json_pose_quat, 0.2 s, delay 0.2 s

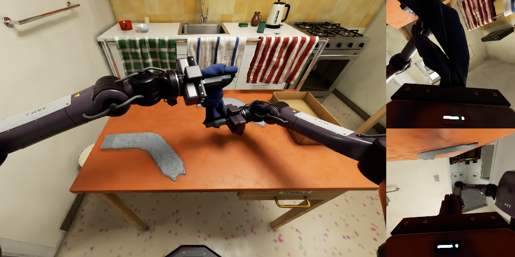R 531 -56 973, -31 95 0, -95 -31 0, 4. L 520 -85 1161, 31 -95 0, 80 26 54, 6. Base. Head 0 46. Camera 137 0 1356, 69 0 -72, 0 -100 0
{"right": {"position": [0.531, -0.056, 0.973], "rotation": [0.414, -0.572, 0.416, 0.573], "gripper": 0.004}, "left": {"position": [0.520, -0.085, 1.161], "rotation": [0.667, 0.560, 0.431, -0.238], "gripper": 0.006}, "base": [0.000, 0.000, 0.000], "head": [0.000, 0.800]}

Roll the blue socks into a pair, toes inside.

{"right": {"position": [0.532, -0.056, 0.974], "rotation": [0.415, -0.573, 0.416, 0.572], "gripper": 0.002}, "left": {"position": [0.521, -0.085, 1.154], "rotation": [0.694, 0.618, 0.342, -0.136], "gripper": 0.005}, "base": [0.000, 0.000, -0.001]}
